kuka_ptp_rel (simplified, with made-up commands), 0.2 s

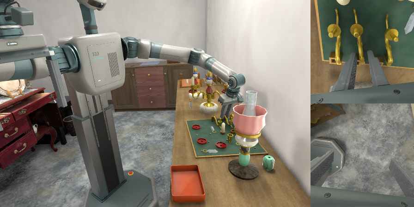R joints 106 76 -76 112 -74 115 -140, 454 -479 442, 0 0 -100, 0 -100 0, 128. L joints 72 47 -91 74 79 -91 -7, 603 457 56, -26 19 -95, -59 -80 0, 25. Torso joints 790. Base. Camera 928 -608 594, -59 72 -37, 79 60 -9

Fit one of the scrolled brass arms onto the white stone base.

L: PTP_REL {A1 0.03, A2 -0.10, A3 0.01, A4 -0.33, A5 0.04, A6 -0.09, A7 -0.23}
L: GRIP(0.2)
